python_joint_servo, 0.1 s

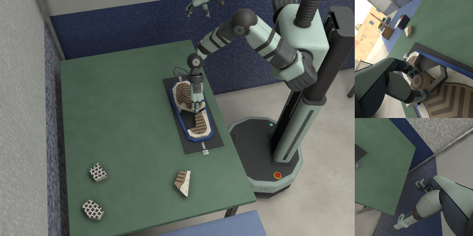R joints 155 44 44 127 58 -2 -15, 460 -219 211, -1 0 -100, 100 0 -1, 81, tips 13 -10 103, 18 89 104, 3 90 105, -11 90 102. L joints 131 -13 19 101 50 -40 93, 459 206 61, 0 0 -100, 17 -99 0, 36, tips 13 -13 104, 20 -61 105, 5 -63 105, -8 -36 47. Torso joints 712. Base. Camera 478 1071 1178, 3 -58 -81, -100 -7 0
right.servo_j([2.713, 0.772, 0.765, 2.221, 1.014, -0.032, -0.259])
right.gripper.move(0.081)
right.move_thumb(0.013, -0.010, 0.103)
right.move_index(0.018, 0.089, 0.104)
right.move_middle(0.003, 0.090, 0.105)
right.move_ring(-0.011, 0.090, 0.102)
left.servo_j([2.293, -0.229, 0.324, 1.762, 0.866, -0.698, 1.627])
left.gripper.move(0.036)
left.move_thumb(0.013, -0.013, 0.104)
left.move_index(0.020, -0.061, 0.105)
left.move_middle(0.005, -0.063, 0.105)
left.move_ring(-0.008, -0.036, 0.047)
torso.move(0.712)
base.move(0.000, 0.000, 0.000)

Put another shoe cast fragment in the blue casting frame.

right.servo_j([2.713, 0.772, 0.765, 2.220, 1.014, -0.033, -0.260])
left.servo_j([2.272, -0.239, 0.334, 1.736, 0.917, -0.710, 1.600])
left.gripper.move(0.022)
left.move_thumb(0.014, -0.032, 0.100)
left.move_index(0.019, -0.053, 0.103)
left.move_middle(0.005, -0.054, 0.102)
left.move_ring(-0.008, -0.035, 0.048)
